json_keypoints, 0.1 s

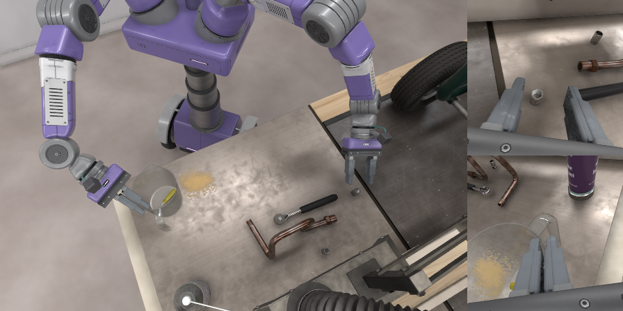R 644 143 143, 16 80 -57, 97 -23 -5, 7. L 347 673 70, 78 29 -55, 35 -94 0, 48. Camera 717 411 830, -38 -13 -91, -34 94 0
{"right": {"points": [625.0, 46.3, 211.4, 630.7, 145.9, 143.4, 657.2, 139.7, 142.0]}, "left": {"points": [253.6, 638.2, 136.1, 359.2, 641.0, 69.7, 335.2, 705.1, 69.5]}}

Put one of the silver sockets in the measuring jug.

{"right": {"points": [625.3, 45.9, 211.1, 634.3, 145.0, 143.3, 653.8, 140.4, 142.2]}, "left": {"points": [252.0, 644.2, 131.3, 357.8, 648.4, 65.2, 333.2, 712.3, 65.3]}}
